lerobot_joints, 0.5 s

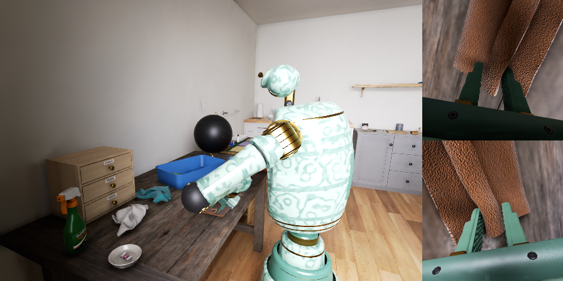R joints 41 50 -77 136 33 -89 19, 385 -137 30, 57 20 -80, 82 -3 58, 26. L joints 64 36 -104 134 38 -102 50, 372 79 32, 59 -19 -79, -81 -10 -58, 26. Torso joints 277. Base. Camera -25 981 539, 42 -89 -19, -91 -42 0
{"right_j1.pos": 40.8, "right_j2.pos": 49.8, "right_j3.pos": -77.3, "right_j4.pos": 136.4, "right_j5.pos": 33.0, "right_j6.pos": -89.3, "right_j7.pos": 19.2, "right_grip.pos": 24, "left_j1.pos": 63.9, "left_j2.pos": 36.0, "left_j3.pos": -104.1, "left_j4.pos": 134.2, "left_j5.pos": 38.3, "left_j6.pos": -102.4, "left_j7.pos": 50.2, "left_grip.pos": 24, "t1.pos": 277.1, "forward.pos": 0.0, "left.pos": 0.0, "turn_left.pos": 0.0}

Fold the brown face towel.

{"right_j1.pos": 43.1, "right_j2.pos": 50.3, "right_j3.pos": -75.8, "right_j4.pos": 137.9, "right_j5.pos": 47.1, "right_j6.pos": -92.7, "right_j7.pos": 18.9, "right_grip.pos": 24, "left_j1.pos": 65.4, "left_j2.pos": 36.7, "left_j3.pos": -101.9, "left_j4.pos": 135.7, "left_j5.pos": 48.7, "left_j6.pos": -100.7, "left_j7.pos": 48.3, "left_grip.pos": 24, "t1.pos": 277.1, "forward.pos": 0.0, "left.pos": 0.1, "turn_left.pos": 0.0}
